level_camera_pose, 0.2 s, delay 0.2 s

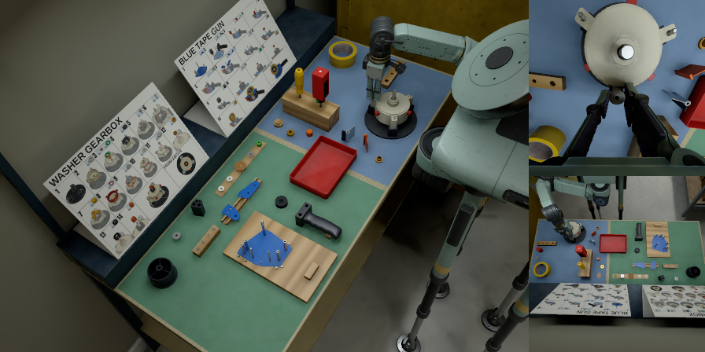R 249 1242 1238, 0 100 0, -44 0 -90, 24. Base. Camera 1343, -8 80 59, 100 10 0
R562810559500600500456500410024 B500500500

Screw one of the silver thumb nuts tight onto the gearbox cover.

R562810559499600500456500410014
